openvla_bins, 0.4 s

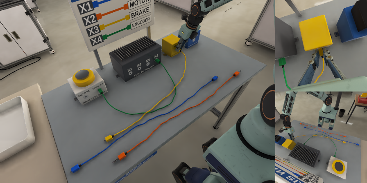R 270 -282 972, -10 40 91, 82 -48 30, 17. Base. Camera 651, -9 -64 -76

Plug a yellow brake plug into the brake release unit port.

127 128 129 128 129 128 66 128 128 128
